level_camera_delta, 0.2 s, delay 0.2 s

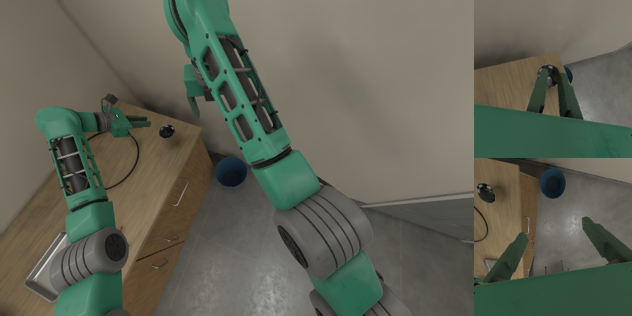R -61 388 301, 0 100 0, 100 0 8, 104. L -357 544 370, 56 68 48, 65 0 -76, 20. Base. Camera 1549, 0 93 36, 100 0 0

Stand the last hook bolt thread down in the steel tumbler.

R500500500500500500500 L495479495499501500553
